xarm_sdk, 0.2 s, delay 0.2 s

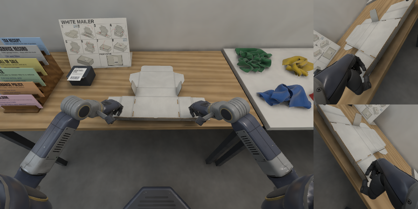R 459 -186 818, 0 0 -100, 91 43 0, 6, tips 17 32 107, 18 61 108, 6 43 74, -10 40 66, -21 39 60. L 466 195 818, 0 0 -100, -89 46 0, 6, tips 17 -32 106, 18 -61 108, 6 -44 74, -10 -40 66, -21 -39 60. Base. Head 0 52. Camera 107 0 1376, 62 0 -78, 0 -100 0
right.set_servo_cartesian([458.6, -186.3, 818.3, 180.0, 0.1, 115.2])
right.set_gripper_position(49)
right.move_thumb(17.2, 31.6, 106.7)
right.move_index(18.0, 61.0, 107.9)
right.move_middle(6.2, 43.2, 74.4)
right.move_ring(-9.9, 40.2, 66.2)
right.move_little(-21.2, 38.9, 59.7)
left.set_servo_cartesian([465.7, 194.6, 818.5, -179.9, -0.2, -117.2])
left.set_gripper_position(49)
left.move_thumb(17.1, -31.6, 106.3)
left.move_index(18.0, -60.7, 107.9)
left.move_middle(6.3, -43.5, 74.1)
left.move_ring(-10.0, -40.1, 66.2)
left.move_little(-21.5, -39.1, 59.7)
base.move(0.0, 0.0, 0.0)
head.move(-0.1, 51.6)

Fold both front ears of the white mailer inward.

right.set_servo_cartesian([478.3, -185.4, 820.7, 179.9, 0.1, 115.2])
right.set_gripper_position(0)
right.move_thumb(17.7, 36.0, 106.7)
right.move_index(19.5, 53.0, 108.0)
right.move_middle(6.1, 43.3, 74.7)
right.move_ring(-9.9, 40.2, 66.6)
right.move_little(-20.5, 38.9, 59.8)
left.set_servo_cartesian([484.6, 192.6, 821.0, -179.9, -0.2, -117.2])
left.set_gripper_position(0)
left.move_thumb(17.6, -36.0, 106.4)
left.move_index(19.5, -52.6, 108.0)
left.move_middle(6.2, -44.3, 74.4)
left.move_ring(-10.6, -40.2, 66.3)
left.move_little(-21.1, -39.1, 60.4)
base.move(0.1, 0.0, 0.0)
